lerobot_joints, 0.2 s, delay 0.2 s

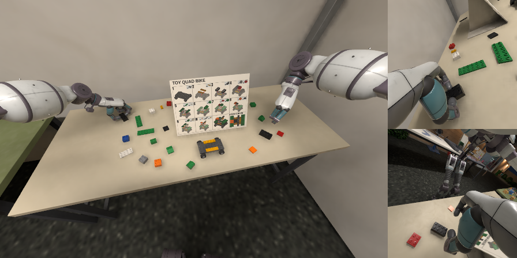R joints 118 48 -103 72 124 -98 -125, 724 -356 127, 0 -1 -100, -85 53 -1, 26, tips 24 26 133, 25 90 135, 9 55 93. L joints 112 68 -109 77 127 -36 -56, 755 525 9, 1 0 -100, -75 66 -1, 13, tips 24 -34 133, 26 -80 136, 9 -54 80. Torso joints 419. Base. Head 6 51. Camera 218 8 605, 63 7 -77, 11 -99 0
{"right_j1.pos": 118.0, "right_j2.pos": 47.6, "right_j3.pos": -103.0, "right_j4.pos": 72.1, "right_j5.pos": 123.7, "right_j6.pos": -98.3, "right_j7.pos": -124.8, "right_grip.pos": 22, "right_thumb_x.pos": 24.1, "right_thumb_y.pos": 26.2, "right_thumb_z.pos": 133.3, "right_index_x.pos": 24.9, "right_index_y.pos": 90.4, "right_index_z.pos": 134.9, "right_middle_x.pos": 8.6, "right_middle_y.pos": 54.5, "right_middle_z.pos": 92.6, "left_j1.pos": 111.7, "left_j2.pos": 68.3, "left_j3.pos": -109.5, "left_j4.pos": 77.4, "left_j5.pos": 126.9, "left_j6.pos": -35.8, "left_j7.pos": -55.5, "left_grip.pos": 11, "left_thumb_x.pos": 24.3, "left_thumb_y.pos": -33.8, "left_thumb_z.pos": 133.4, "left_index_x.pos": 25.9, "left_index_y.pos": -79.9, "left_index_z.pos": 135.6, "left_middle_x.pos": 8.9, "left_middle_y.pos": -54.3, "left_middle_z.pos": 80.2, "t1.pos": 418.5, "forward.pos": 0.0, "left.pos": 0.0, "turn_left.pos": 0.0, "pan.pos": 6.3, "tilt.pos": 50.7}

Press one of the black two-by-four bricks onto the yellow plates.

{"right_j1.pos": 118.0, "right_j2.pos": 47.6, "right_j3.pos": -103.0, "right_j4.pos": 72.0, "right_j5.pos": 123.7, "right_j6.pos": -98.3, "right_j7.pos": -124.8, "right_grip.pos": 22, "right_thumb_x.pos": 23.8, "right_thumb_y.pos": 25.8, "right_thumb_z.pos": 133.1, "right_index_x.pos": 24.9, "right_index_y.pos": 90.5, "right_index_z.pos": 134.9, "right_middle_x.pos": 8.0, "right_middle_y.pos": 54.4, "right_middle_z.pos": 92.5, "left_j1.pos": 112.9, "left_j2.pos": 68.9, "left_j3.pos": -109.2, "left_j4.pos": 78.3, "left_j5.pos": 125.6, "left_j6.pos": -36.9, "left_j7.pos": -54.0, "left_grip.pos": 0, "left_thumb_x.pos": 25.3, "left_thumb_y.pos": -46.4, "left_thumb_z.pos": 128.6, "left_index_x.pos": 28.0, "left_index_y.pos": -66.1, "left_index_z.pos": 129.6, "left_middle_x.pos": 8.9, "left_middle_y.pos": -55.4, "left_middle_z.pos": 78.6, "t1.pos": 418.5, "forward.pos": 0.0, "left.pos": 0.0, "turn_left.pos": 0.0, "pan.pos": 6.2, "tilt.pos": 50.7}
